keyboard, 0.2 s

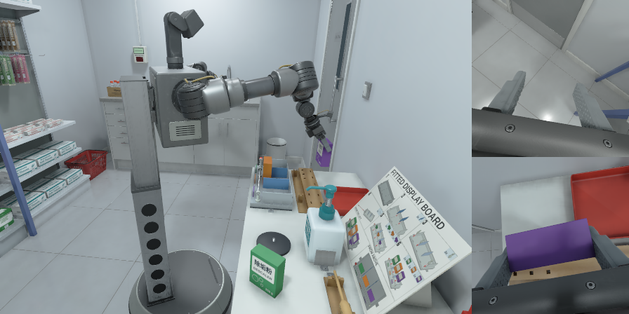R 427 414 1165, 55 83 -1, -1 0 -100, 89. L -34 318 1762, 65 72 24, 35 0 -94, 65. Base. Camera 607, 0 38 93, 100 -1 0

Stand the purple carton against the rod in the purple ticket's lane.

R> x2 B -3 0 0.0
